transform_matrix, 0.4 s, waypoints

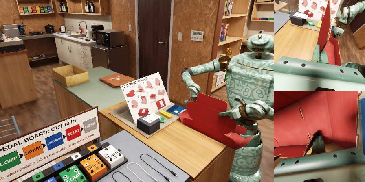R 479 -168 26, 7 28 -96, 10 -96 -28, 0. L 581 72 204, 10 -85 -51, -99 -11 0, 3. Base. Camera 1557 582 814, -53 -74 -42, -81 59 -2
right matrix: 0.993 0.096 0.074 0.479 0.071 -0.956 0.284 -0.168 0.098 -0.276 -0.956 0.026; gripper: 0.000
left matrix: 0.053 -0.994 0.097 0.581 -0.507 -0.110 -0.855 0.072 0.860 -0.004 -0.510 0.204; gripper: 0.003
base: 0.000 0.000 0.000

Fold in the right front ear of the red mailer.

right matrix: 0.990 0.094 -0.100 0.488 0.117 -0.962 0.248 -0.101 -0.073 -0.257 -0.964 0.027
left matrix: 0.057 -0.995 0.086 0.580 -0.508 -0.103 -0.855 0.072 0.859 0.005 -0.511 0.199; gripper: 0.000
